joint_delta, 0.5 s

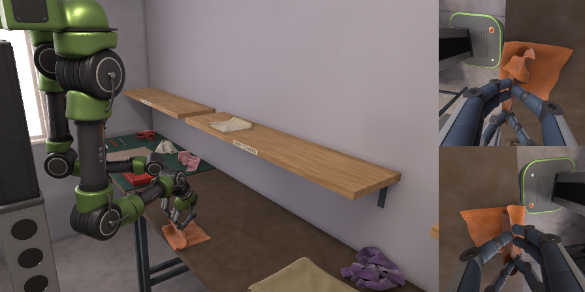R joints -28 -12 104 -10 -57 -144, 400 -36 874, -8 18 -98, -100 0 8, 0, tips 0 -9 144, 12 8 145, -12 8 145. L joints -27 -12 104 -9 -57 -146, 403 43 874, -9 -18 -98, 100 0 -9, 0, tips 0 7 144, 12 -8 145, -12 -8 146. Torso joints 758. Base. Camera -126 -1083 1607, 52 79 -33, 83 -55 0

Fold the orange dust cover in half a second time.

R504510443497546506501t500511495i500491497m500491497 L504510443498546504500t500489495i500509497m500510496 B500500500
